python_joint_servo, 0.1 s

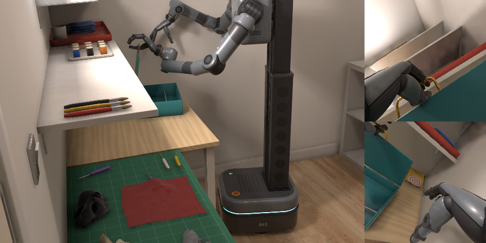R joints 12 53 6 114 -131 85 -161, 532 -290 1094, 0 0 -100, 100 0 0, 96, tips 17 -13 122, 29 106 124, 6 107 125, -18 107 121. L joints 36 15 -50 72 -90 -62 115, 687 -5 1149, 98 9 -15, -15 -2 -99, 10, tips 17 -33 123, 25 -60 124, 6 -60 125, -14 -60 121. Torso joints 758. Base. Camera 422 2197 1581, 1 -93 -38, -100 2 -6
right.servo_j([0.217, 0.930, 0.106, 1.988, -2.294, 1.485, -2.811])
right.gripper.move(0.096)
right.move_thumb(0.017, -0.013, 0.122)
right.move_index(0.029, 0.106, 0.124)
right.move_middle(0.006, 0.107, 0.125)
right.move_ring(-0.018, 0.107, 0.121)
left.servo_j([0.620, 0.269, -0.865, 1.257, -1.565, -1.076, 2.012])
left.gripper.move(0.010)
left.move_thumb(0.017, -0.033, 0.123)
left.move_index(0.025, -0.060, 0.124)
left.move_middle(0.006, -0.060, 0.125)
left.move_ring(-0.014, -0.060, 0.121)
torso.move(0.758)
base.move(0.000, 0.000, 0.000)

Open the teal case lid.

right.servo_j([0.219, 0.930, 0.104, 1.986, -2.294, 1.485, -2.812])
left.servo_j([0.651, 0.261, -0.860, 1.204, -1.565, -1.067, 2.044])
left.gripper.move(0.005)
left.move_thumb(0.017, -0.036, 0.123)
left.move_index(0.025, -0.057, 0.124)
left.move_middle(0.006, -0.057, 0.125)
left.move_ring(-0.014, -0.057, 0.121)
